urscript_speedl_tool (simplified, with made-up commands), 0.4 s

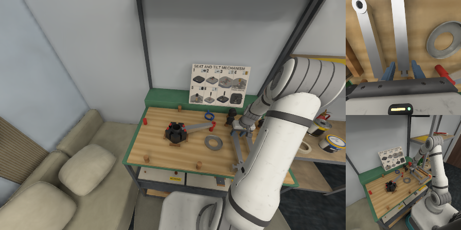R 405 650 488, 2 99 13, -99 1 11, 45. Base. Camera 737, 0 70 71, 100 0 0

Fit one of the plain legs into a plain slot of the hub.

speedl(in_tool([0.001, 0.001, 0.084, 0.00, 0.00, 0.00]), a=5)
rq_move(152)
set_base([0.000, 0.000, 0.000])
